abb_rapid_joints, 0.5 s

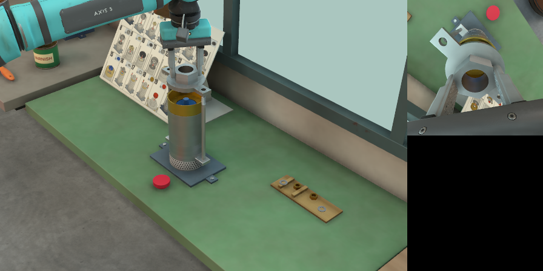R joints 13 20 62 0 98 -77, 829 -175 1072, 0 0 -100, -90 44 0, 52. Camera 85 -1229 1779, 50 66 -57, 80 -60 0
MoveAbsJ [12.8,20.1,62.2,0.0,97.7,-76.6], vmax, fine, tool0;
g_MoveTo 51.6;

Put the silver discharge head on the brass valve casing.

MoveAbsJ [12.8,19.8,64.0,0.0,96.2,-76.6], vmax, fine, tool0;
g_MoveTo 40.4;
